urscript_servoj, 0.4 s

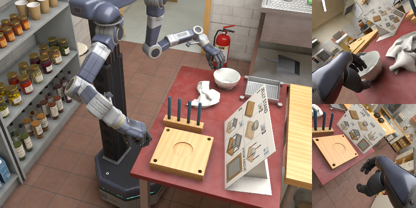R joints 82 67 -48 62 82 -97 -64, 419 -554 272, 0 0 -100, 81 58 0, 36, tips 15 21 124, 24 72 125, 6 73 125, -10 40 66, -21 39 59. L joints 91 -2 -34 93 63 -82 -85, 407 338 85, 41 -19 -89, -81 37 -45, 35, tips 15 -21 124, 21 -71 125, 4 -71 125, -12 -72 122, -28 -75 109. Torso joints 730. Base. Camera 916 -1296 1205, -37 67 -64, 88 48 0
servoj([1.4257, 1.1614, -0.8347, 1.0902, 1.4382, -1.6904, -1.1084]) # right
rq_move(159) # right
set_thumb([0.015, 0.021, 0.124]) # right
set_index([0.024, 0.072, 0.125]) # right
set_middle([0.006, 0.073, 0.125]) # right
set_ring([-0.010, 0.040, 0.066]) # right
set_little([-0.021, 0.039, 0.059]) # right
servoj([1.5800, -0.0339, -0.5947, 1.6217, 1.0917, -1.4385, -1.4785]) # left
rq_move(163) # left
set_thumb([0.015, -0.021, 0.124]) # left
set_index([0.021, -0.071, 0.125]) # left
set_middle([0.004, -0.071, 0.125]) # left
set_ring([-0.012, -0.072, 0.122]) # left
set_little([-0.028, -0.075, 0.109]) # left
set_torso([0.730])
set_base([0.000, 0.000, 0.0000])

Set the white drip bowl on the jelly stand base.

rq_move(160) # right
set_thumb([0.015, 0.021, 0.125]) # right
set_middle([0.006, 0.072, 0.125]) # right
set_ring([-0.010, 0.040, 0.067]) # right
servoj([1.5398, -0.0236, -0.6176, 1.5069, 1.1116, -1.3325, -1.5482]) # left
rq_move(198) # left
set_thumb([0.015, -0.028, 0.124]) # left
set_index([0.021, -0.063, 0.125]) # left
set_middle([0.004, -0.063, 0.125]) # left
set_ring([-0.012, -0.063, 0.122]) # left
set_little([-0.028, -0.066, 0.109]) # left
set_base([0.000, 0.000, 0.0001])
